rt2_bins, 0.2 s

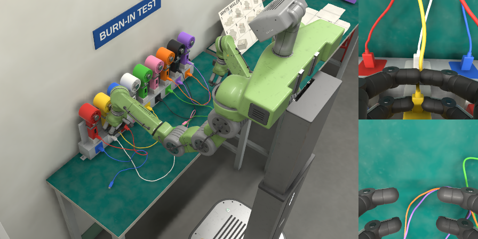R 422 -341 112, 0 0 -100, 0 100 0, 39, tips 19 -27 131, 18 27 130, -18 27 130, -18 -27 131. L 630 217 103, 24 0 -97, 0 100 0, 0, tips 17 7 131, 18 -5 129, -18 -12 132, -18 12 132. Base. Camera -343 1065 1531, 40 -56 -73, -79 -61 3

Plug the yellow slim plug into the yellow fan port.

0 128 128 128 128 128 128 178 128 128 128 128 128 128 128 128 128 128 128 128 130 128 128 128 128 128 255 128 128 128 128 128 128 128 128 128 128 128 128 128 128 128
